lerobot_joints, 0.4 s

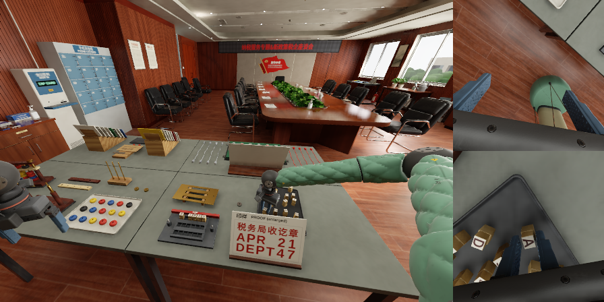R joints 88 64 -116 110 -101 64 -79, 667 -403 45, 0 0 -100, 79 61 0, 24. L joints 102 79 -104 125 -89 87 -134, 593 431 293, 0 0 -100, 0 -100 0, 110. Torso joints 755. Camera 148 -25 741, 84 -25 -48, -28 -96 0
{"right_j1.pos": 88.3, "right_j2.pos": 64.0, "right_j3.pos": -116.2, "right_j4.pos": 110.0, "right_j5.pos": -101.3, "right_j6.pos": 64.2, "right_j7.pos": -78.7, "right_grip.pos": 22, "left_j1.pos": 102.5, "left_j2.pos": 78.5, "left_j3.pos": -103.5, "left_j4.pos": 125.0, "left_j5.pos": -89.0, "left_j6.pos": 87.1, "left_j7.pos": -133.8, "left_grip.pos": 100, "t1.pos": 755.0}

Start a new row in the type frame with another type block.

{"right_j1.pos": 88.4, "right_j2.pos": 64.0, "right_j3.pos": -116.1, "right_j4.pos": 110.0, "right_j5.pos": -101.2, "right_j6.pos": 64.4, "right_j7.pos": -78.7, "right_grip.pos": 0, "left_j1.pos": 102.4, "left_j2.pos": 78.5, "left_j3.pos": -103.5, "left_j4.pos": 125.0, "left_j5.pos": -89.0, "left_j6.pos": 87.1, "left_j7.pos": -133.8, "left_grip.pos": 100, "t1.pos": 754.9}
